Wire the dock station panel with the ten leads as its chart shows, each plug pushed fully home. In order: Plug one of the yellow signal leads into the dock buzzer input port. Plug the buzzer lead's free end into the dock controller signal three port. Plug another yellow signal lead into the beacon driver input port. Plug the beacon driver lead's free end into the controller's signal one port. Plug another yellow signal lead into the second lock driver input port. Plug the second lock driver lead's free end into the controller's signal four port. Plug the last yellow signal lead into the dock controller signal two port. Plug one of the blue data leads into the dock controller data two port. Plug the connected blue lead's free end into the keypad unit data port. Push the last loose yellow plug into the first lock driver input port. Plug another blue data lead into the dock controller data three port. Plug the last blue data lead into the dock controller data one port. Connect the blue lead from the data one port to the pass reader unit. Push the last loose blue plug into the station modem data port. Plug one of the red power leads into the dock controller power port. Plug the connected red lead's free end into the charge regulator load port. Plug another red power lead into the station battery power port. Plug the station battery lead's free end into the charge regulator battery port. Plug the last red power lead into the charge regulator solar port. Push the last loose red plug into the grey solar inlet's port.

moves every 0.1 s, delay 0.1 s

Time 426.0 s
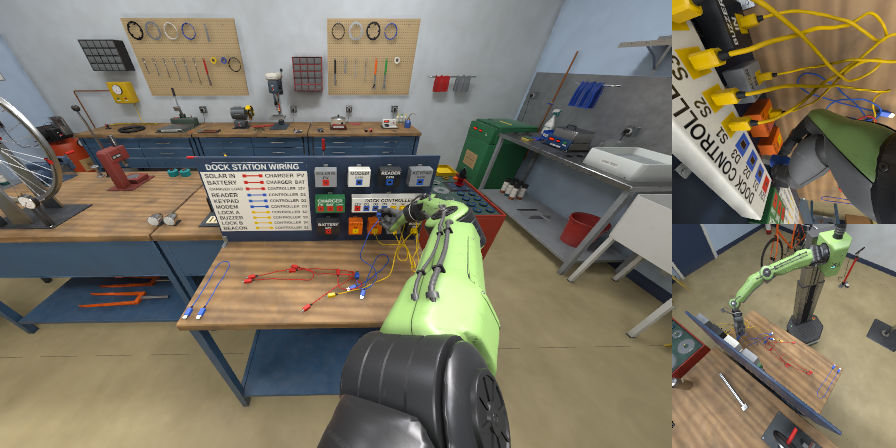C535 R543624441429505570499600492001t519537624i520559625m507545562r490543556e560570341 E440536

Rt502522491i502477490m500500499r500501499
R500500500t501518493i502481493
Ri502481492m499500500
Rm500500501
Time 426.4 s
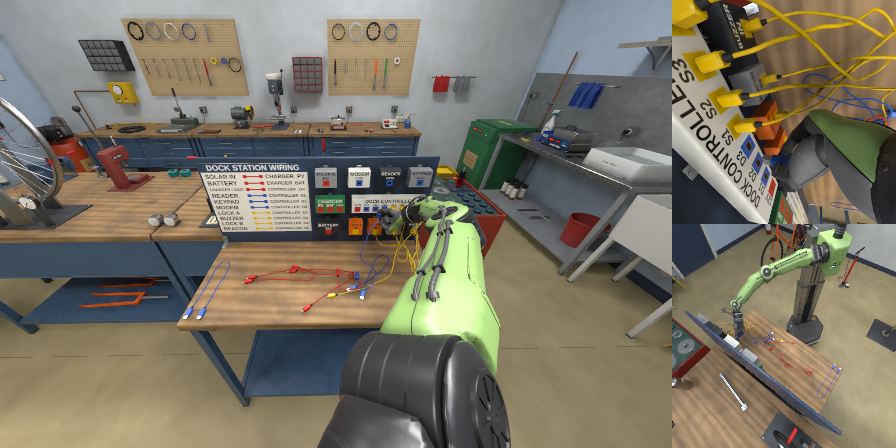C535 R543625442432505573500600494001t518537624i518560625m507545562r490544555e560570341 E440536

hold
hold
hold
hold
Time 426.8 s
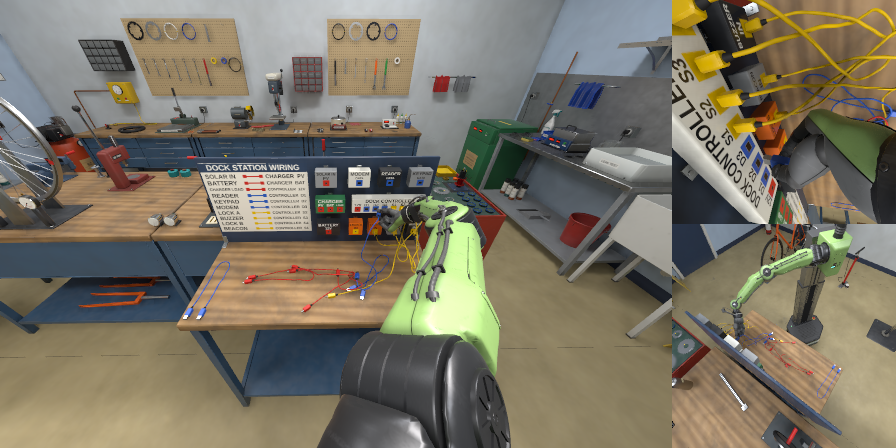C535 R543625442432505573500600494001t518537624i517560625m507545562r490544555e560570341 E440536

hold
hold
hold
R499500503501501498500
R498500505501501496500
